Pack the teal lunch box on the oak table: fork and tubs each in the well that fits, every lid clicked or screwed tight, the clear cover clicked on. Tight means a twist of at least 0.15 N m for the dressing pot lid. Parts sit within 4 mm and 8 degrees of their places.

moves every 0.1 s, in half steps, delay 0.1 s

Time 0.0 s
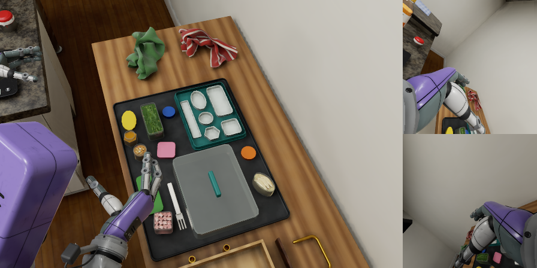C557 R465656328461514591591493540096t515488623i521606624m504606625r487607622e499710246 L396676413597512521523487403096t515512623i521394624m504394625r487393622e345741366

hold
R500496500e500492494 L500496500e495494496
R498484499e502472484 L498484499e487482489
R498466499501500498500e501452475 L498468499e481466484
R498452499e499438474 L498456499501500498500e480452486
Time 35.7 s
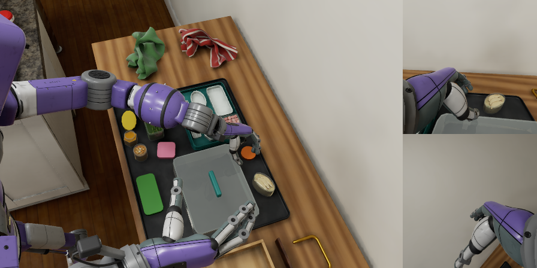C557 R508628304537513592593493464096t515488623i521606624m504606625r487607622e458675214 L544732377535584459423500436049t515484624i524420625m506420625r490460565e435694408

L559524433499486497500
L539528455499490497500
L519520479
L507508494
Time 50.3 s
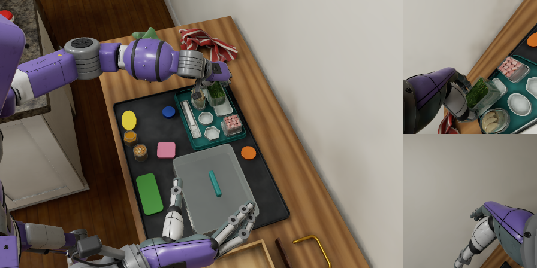C557 R508628304537513592593493464096t515488623i521606624m504606625r487607622e458674214 L521729444486593535405498468047t515484624i524422625m506422625r490457555e431682419

L516554508
L501534503
L498514499
L500502500
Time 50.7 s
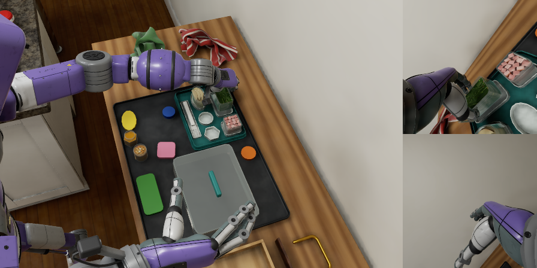C557 R508628304537513592593493464096t515488623i521606624m504606625r487607622e458674214 L524738445487593535405499468047t515484624i524422625m506422625r490457555e433684416

hold
hold
L501504498
L501508498501502498500
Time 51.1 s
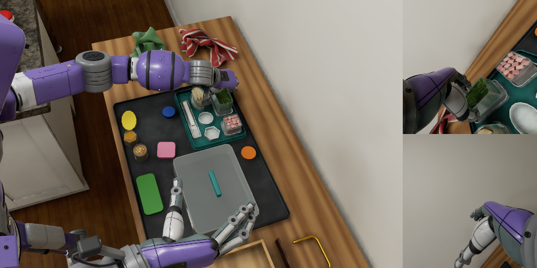C557 R508628304537513592593493464096t515488623i521606624m504606625r487607622e458674214 L524738445487593536405500468047t515484624i524422625m506422625r490457555e433685416

L501514498
L500518500
L501518498
L501518498t500479496i500510498
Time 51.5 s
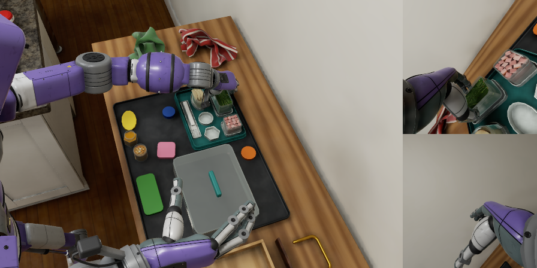C557 R508628304537513592593493464096t515488623i521606624m504606625r487607622e458674214 L525741445489593536405500469047t515484624i524422625m506422625r490457555e433686416

L500514500e506498496
L500512500t500484497i500508499m500508498e503496497
L500504500500500500500t500495499i499503500m500503499e502498501
Lt501500500i499499500m500499500
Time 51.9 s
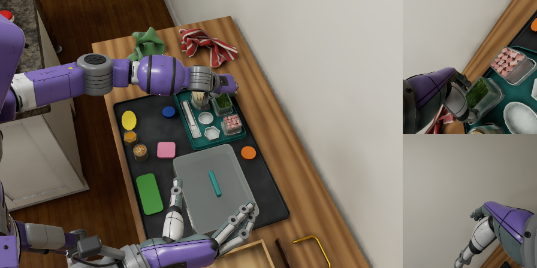C557 R508627304537513592593493464096t515488623i521606624m504606625r487607622e457674214 L525744445488593536405500469047t515484624i524423625m506422625r490457555e433686414

Lt501501500i499498500
Lt501501500i500498500m500498500
Lt500502500i500498500m500498500
Lt500503500i500496500m500496500
Lt500503500i500497500
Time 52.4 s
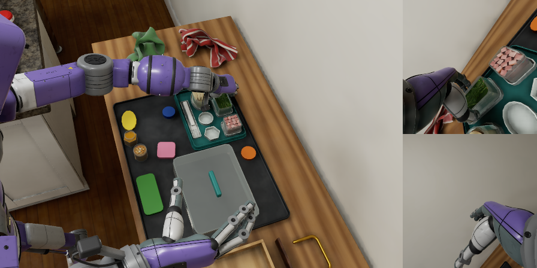C557 R508628304537513592593493464096t515488623i521606624m504606625r487607622e458674214 L524744445488593536405500469053t515487624i524420625m506419625r490457555e433686415

Lm500498500r500502504
Lr500503506
Lr500502508
hold
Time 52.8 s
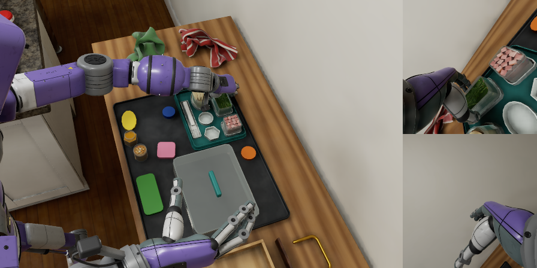C557 R508628304537513592593493464096t515488623i521606624m504606625r487607622e458674214 L524744445488593536405500469057t515489624i523417625m506417625r490460561e433686415

Lr500500504
hold
Lr500500502
L500498500
L500482500
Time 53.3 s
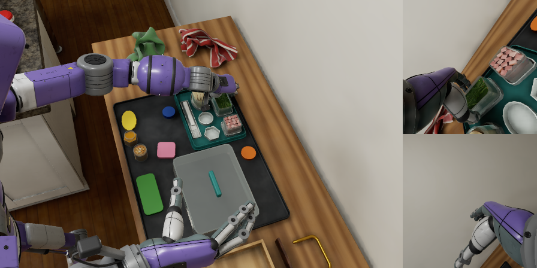C557 R508628304537513592593493464096t515488623i521606624m504606625r487607622e458674214 L524744445488593536405500469057t515490624i523417625m506417625r490460566e433686415

L500462500
L498440499
L493430495498500499500t500497500i500503500m500503500
L468438483488504497500t500496500i500502500m500502500
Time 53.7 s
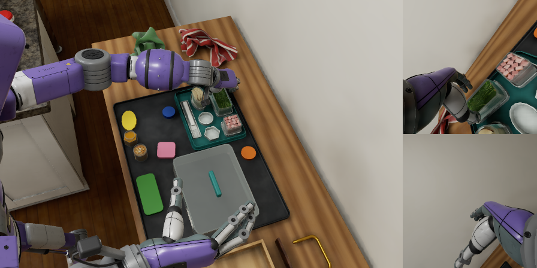C557 R508628304537513592593493464096t515488623i521606624m504606625r487607622e458675214 L524735445489593536405500469057t515490624i523417625m506417625r490460566e432684417

L440456468477506498500t500489499i500505500m500505499r500500498
L420472462471508497500t500498500i500501500m500501500r499500500
L415480458469508496500t500492500i500505500m500505500r500500499e411498557
L414488456469508496500t500504501i500499500m500500501r500500501e409494550
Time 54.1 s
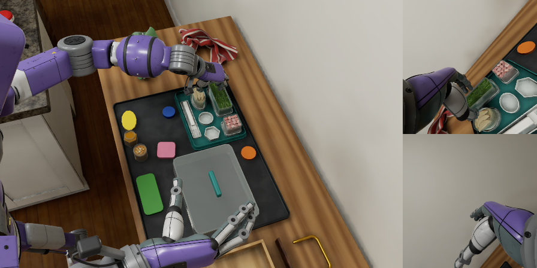C557 R508627304537513592593493464096t515488623i521606624m504606625r487607622e458675214 L512726438493597522404499473047t515483624i523421625m506421625r490460565e420682428

L414490456469510496500i500499500
L416492456469510496500i500498500m500498500
L414494456467508496500
L414498456467508496500
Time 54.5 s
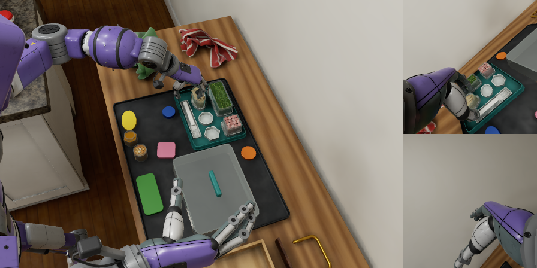C557 R508628304537513592593493464096t515488623i521606624m504606625r487607622e458674214 L494724428497600502402497480050t515486625i523421625m506421626r490460566e401681437

L416500456467510496500
L416504456467510496500
L418506457469508496500
L418510457469508496500
